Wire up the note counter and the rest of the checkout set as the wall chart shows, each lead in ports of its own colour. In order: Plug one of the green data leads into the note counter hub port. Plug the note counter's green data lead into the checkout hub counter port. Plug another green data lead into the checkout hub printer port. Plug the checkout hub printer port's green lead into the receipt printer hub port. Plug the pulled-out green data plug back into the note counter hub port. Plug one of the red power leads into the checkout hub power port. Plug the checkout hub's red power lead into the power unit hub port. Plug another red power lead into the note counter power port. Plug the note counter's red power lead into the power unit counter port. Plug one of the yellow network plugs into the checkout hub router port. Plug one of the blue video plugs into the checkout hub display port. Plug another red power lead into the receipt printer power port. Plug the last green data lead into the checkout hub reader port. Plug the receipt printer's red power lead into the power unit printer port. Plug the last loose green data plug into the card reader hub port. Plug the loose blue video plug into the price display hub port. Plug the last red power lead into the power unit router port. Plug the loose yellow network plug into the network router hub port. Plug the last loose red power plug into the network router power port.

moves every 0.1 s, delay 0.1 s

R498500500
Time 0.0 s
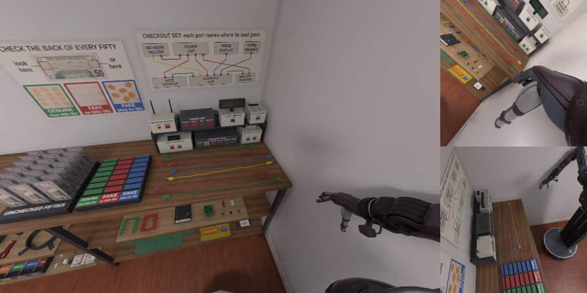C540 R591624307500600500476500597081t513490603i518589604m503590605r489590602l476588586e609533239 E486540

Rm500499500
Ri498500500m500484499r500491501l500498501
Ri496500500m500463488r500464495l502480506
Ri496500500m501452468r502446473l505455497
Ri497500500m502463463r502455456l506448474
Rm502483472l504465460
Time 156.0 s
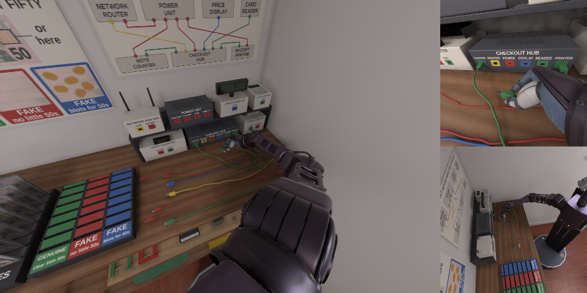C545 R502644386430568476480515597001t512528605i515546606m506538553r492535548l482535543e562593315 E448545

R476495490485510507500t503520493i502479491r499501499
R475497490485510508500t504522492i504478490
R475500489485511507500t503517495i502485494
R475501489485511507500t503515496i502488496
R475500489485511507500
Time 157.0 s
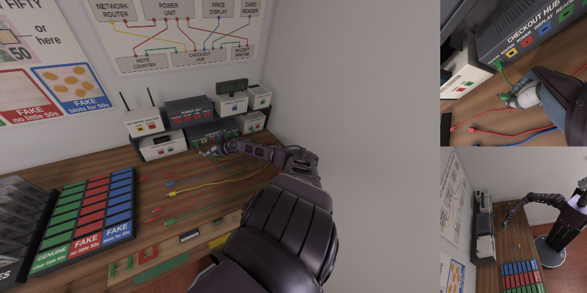C545 R476642376408534481506562579001t510526606i514543605m506538553r491536547l482535543e558591319 E448545

R475501488485511507500
R474501488485511507500
R474501488485511506500
R474501488485511506500
R475501488485511506500
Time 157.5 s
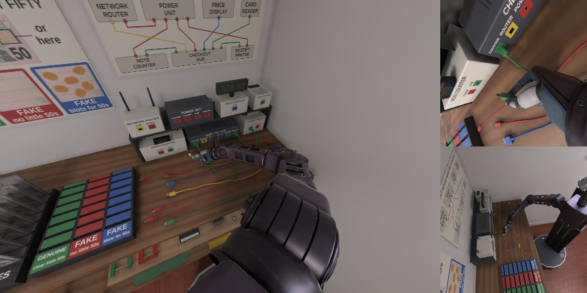C545 R463642371402518493511581557001t510526606i514543605m506538553r491536547l482535543e552597319 E448545

R475501489485511506500
R474501491485511506500
R473502493485511506500
R473502496485512507500
R474503501486512507500e475514497
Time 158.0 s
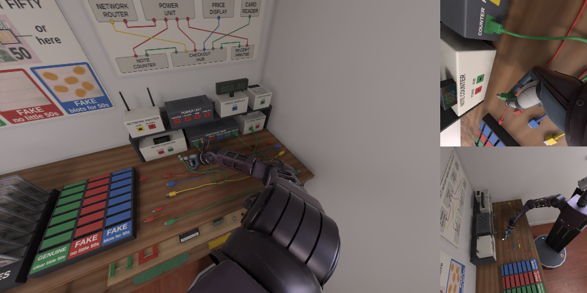C545 R449643367401507509510595531001t510526606i514543605m506538553r491536547l482535543e542607315 E448545

R475504506486511506500
R479505512485511506500
R482506516485511506500t503517495i502487495
R486505518489509505500
R490504518494505503500t504519494i503485494
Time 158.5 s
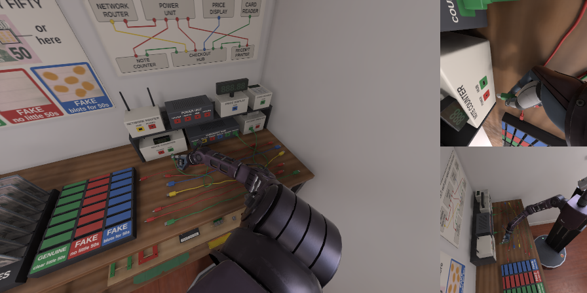C545 R438646373404500528501600504001t510526606i514543605m506538553r491536547l482535543e528611316 E448545

R494503514498502501500t504521493i503483493
Rt504519494i503485494
Rt504516496i502488496
hold
hold
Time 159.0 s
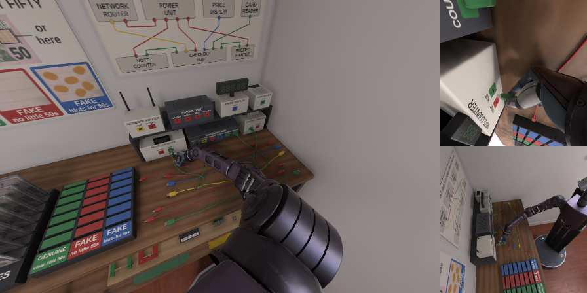C545 R436647378405500531500600500001t510526606i514543605m506538553r491536547l482535543e523610317 E448545

Rt504517495
R500499499499500500500
R500500500498502502500
R500502501497503505500
R500503500496503507500
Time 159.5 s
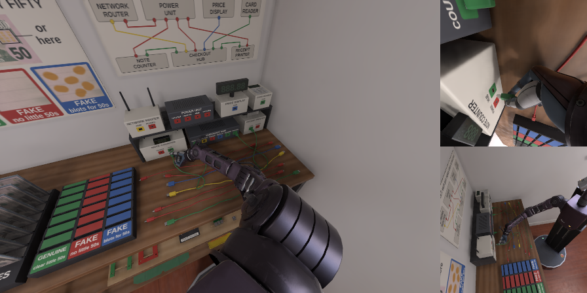C545 R436647379405498532498600498001t510526606i514543605m506538553r491536547l482535543e523611316 E448545

R501502500495503508500
R501502500495504507500
R501503500496504507500t504518495i502487495
Rt504520494i503485494
R498504498499501502500t505522492i503483492
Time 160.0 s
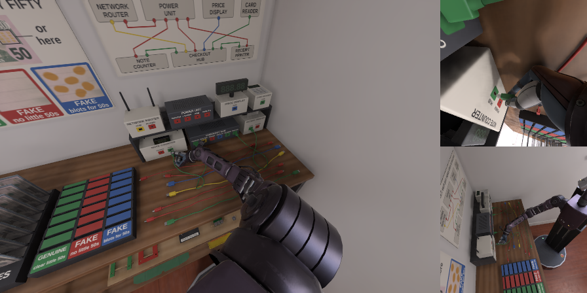C545 R436647380408490538485599491001t510526606i515542605m506538553r491536547l482535543e521613315 E448545

Rt505524491i503481491
Rt505526491i504479490
Rt506527489i505476488
hold
hold
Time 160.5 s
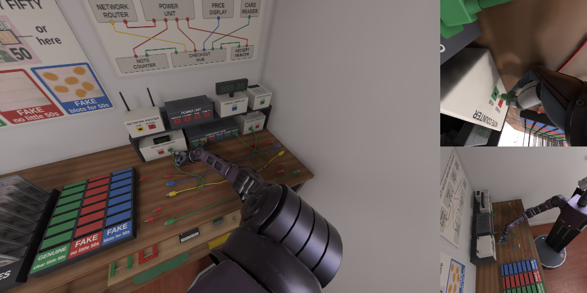C545 R436647380408491538486599490000t508528605i514543605m506538553r491536547l482535543e521613315 E448545

R496506499
R494508500
R493508501
R493508503
R493508504
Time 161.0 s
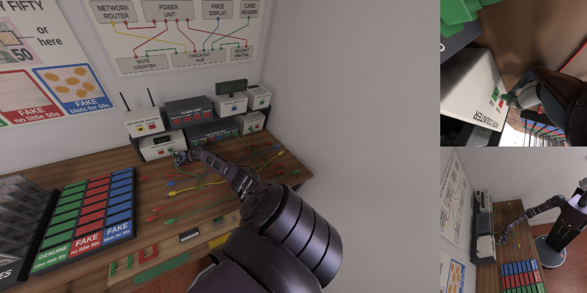C545 R435648382408492539487599489000t508528605i514543605m506538553r491536547l482535543e518612317 E448545

R495507504
R496507503
hold
R497506501
R497505501
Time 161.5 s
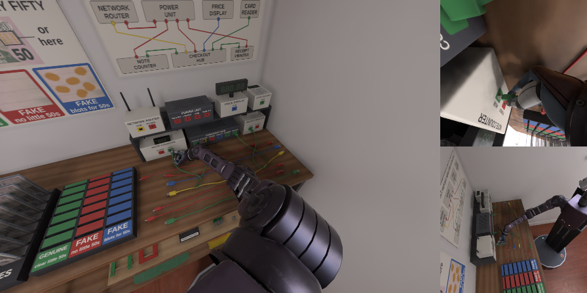C545 R434648384409493540487599489000t507528605i514543605m506538553r491536547l482535543e516611318 E448545

hold
R498504501
R498503501
R498502502
hold
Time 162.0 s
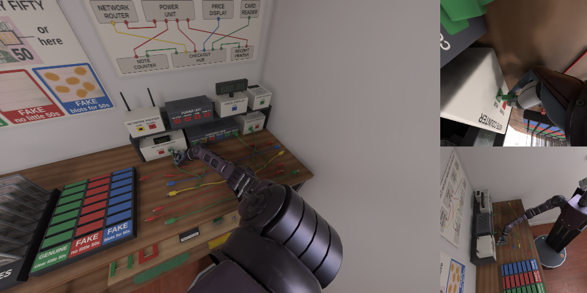C545 R434648384408492540487598489000t506528605i514543605m506538553r491536547l482535543e517611318 E448545

R498501502
hold
hold
hold
hold
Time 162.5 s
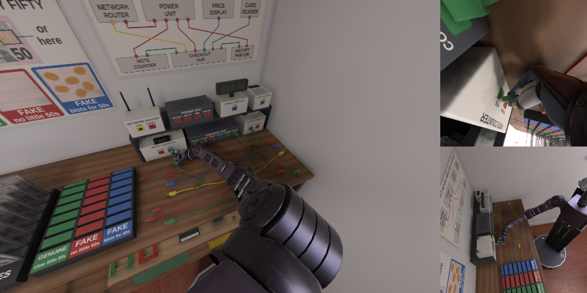C545 R434647384408491539486598489000t505529604i514542605m506538553r491536547l482535543e517611317 E448545

R499502498
R501501495
R502501493
R503501492501499501500
R503501493503498498500
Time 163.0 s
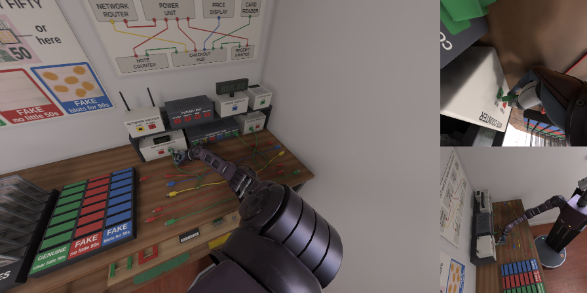C545 R435647382408490539485598490000t505529604i514542605m506538553r491536547l482535543e519612315 E448545

R502501494504497495500
R501501495505497494500
R501501495505497493500
R502501495505497493500t510524492i504480490
R502500496504497493500t509522493i503482491
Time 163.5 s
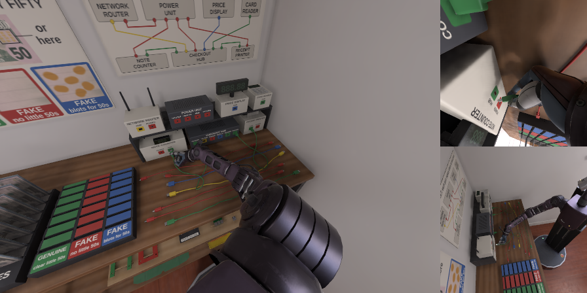C545 R436648380406497534496600497000t505529604i514542605m506538553r491536547l482535543e522611316 E448545

R500500497503498496500t509520494i503484493
hold
Rt508515496i501489495
R500499499
hold
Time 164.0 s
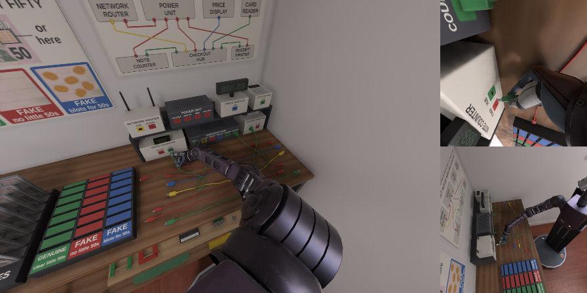C545 R436648379405500532500600500000t505528605i514543605m506538553r491536547l482535543e523611317 E448545

Rt508515496
R500500500498499500500
R499501501494497500500
R498502501491496500500t507516496i503486495
R498503502490495500500t506515496i502487495
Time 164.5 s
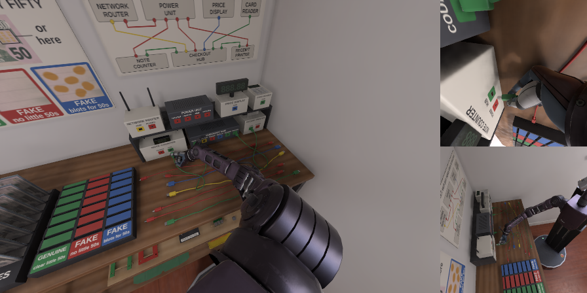C545 R436649379404502529500600494000t507528605i514544606m506538553r491536547l482535543e520609318 E448545

R498502501492496500500t506516495i502486494
R499502500496498500500t506519494i503484493
R499501499499499500500t507522493i502483492
Rt507524492i498484492
Rt508526491i501479489
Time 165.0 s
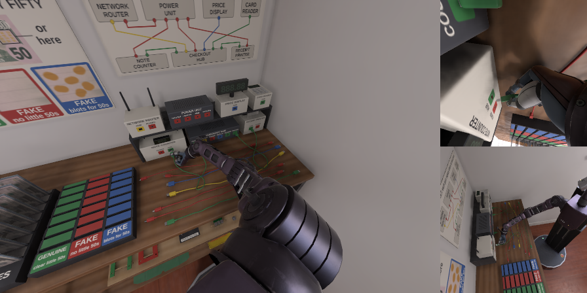C545 R435649380403505524501599485000t506528605i516542605m506538553r491536547l482535543e517608320 E448545

Rt510527490i504477488
hold
hold
Rt513525491
hold
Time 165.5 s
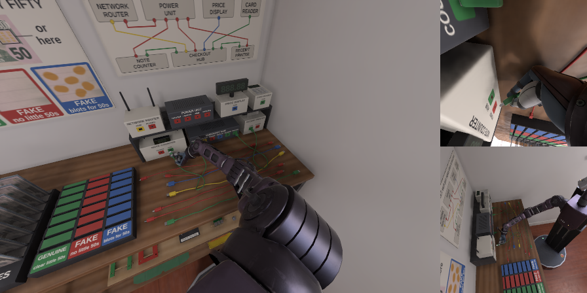C545 R435649380403505524501599485000t501531604i515539604m506538553r491536547l482535543e517608320 E448545

hold
hold
hold
hold
hold
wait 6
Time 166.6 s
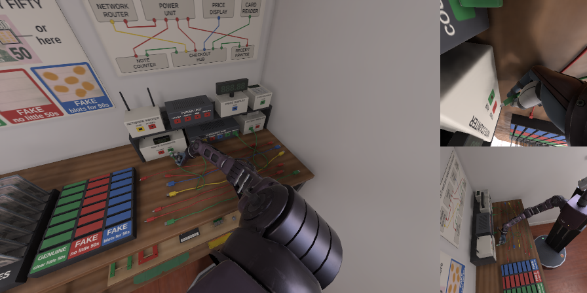C545 R435649380403505524501599485000t500531603i515539604m506538553r491536547l482535543e517608320 E448545

R497501502
R494501504
R491501505
R491502505
R493502504
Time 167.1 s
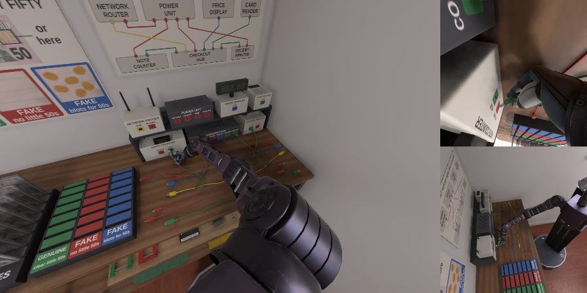C545 R433649382403505524501599485000t500531603i515539604m506538553r491536547l482535543e512606321 E448545

R496502504
R497501505
R497501504
R498501502
R500501501
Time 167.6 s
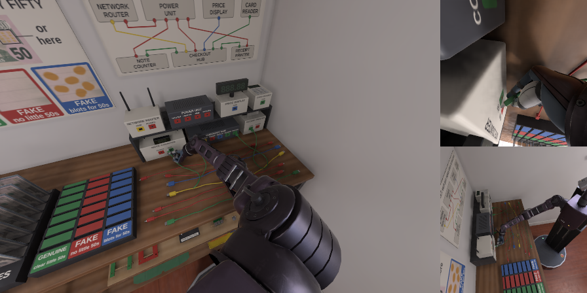C545 R432649384403505524502599484000t499532603i515537603m506538553r491536547l482535543e508604322 E448545

R502500500
R504498499
R506497499
R507495499
R505494500t515518496i502489494
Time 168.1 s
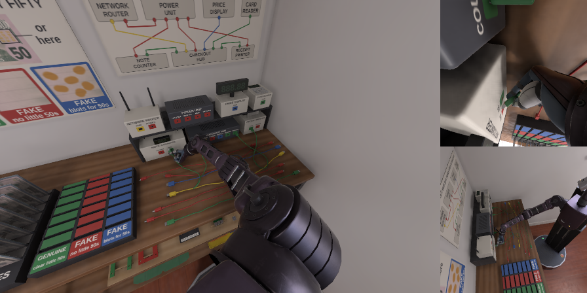C545 R434649384403505524501599485000t498533603i515536603m506538553r491536547l482535543e511605322 E448545

R504495500t515512498i501494497
R502497500
R500497500
Ri500491496
hold
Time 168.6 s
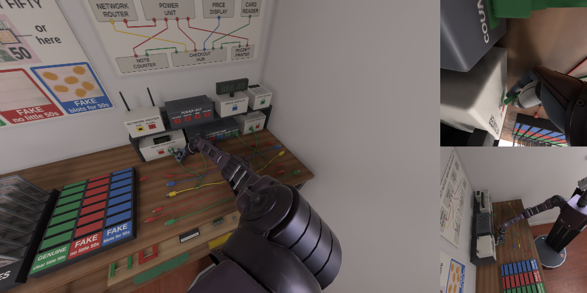C545 R435647385403505524501599485000t500533603i517539604m506538553r491536547l482535543e512605322 E448545

Rt513512498
Rt512514497i498490495
Rt512516496i498489494
Rt513518494i499486492
R500499498t513515496i500488494
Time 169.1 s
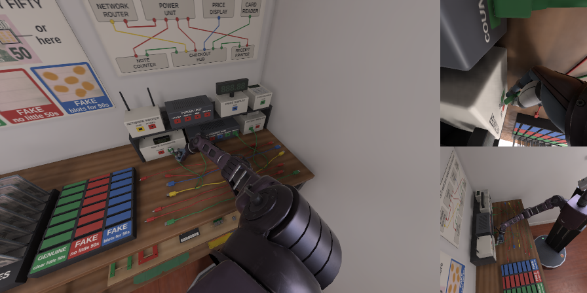C545 R435647385403504524501599485000t499533603i516538604m506538553r491536547l482535543e512604322 E448545

R501499494t514512498i501491496
R503499492
R503499492
R503500493503501500500
R502501493507503500500e516505496
